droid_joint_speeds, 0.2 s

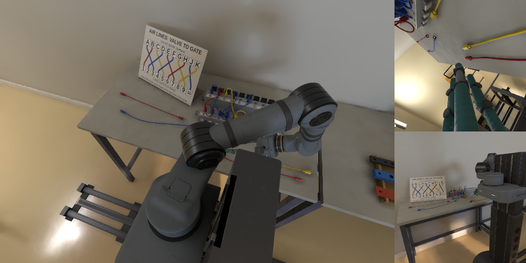R joints 99 49 65 99 1 89 -110, -23 -347 83, 87 2 -49, -49 -6 -87, 30. Torso joints 836. Base. Camera -37 101 799, 19 -54 -82, -95 -32 0

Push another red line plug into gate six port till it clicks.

[-0.07, 0.43, 0.91, -0.66, -0.25, 0.38, -0.19, 0.77, 0.015, 0.000, 0.000, 0.00]
